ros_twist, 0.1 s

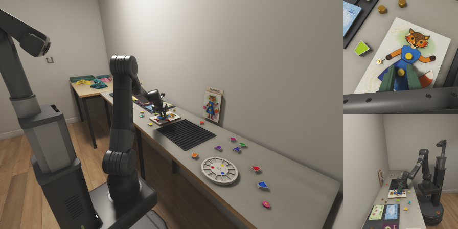R 575 266 844, 49 19 -85, 38 -93 1, 23. Base. Camera -177 -565 1342, 65 64 -40, 70 -72 -1

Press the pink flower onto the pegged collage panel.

twist: {linear: {x: 0.002, y: -0.001, z: 0.025}, angular: {x: 0.00, y: 0.00, z: 0.00}}
gripper: {position: 0.029}
cmd_vel: {linear: {x: 0.000, y: 0.000}, angular: {z: 0.00}}
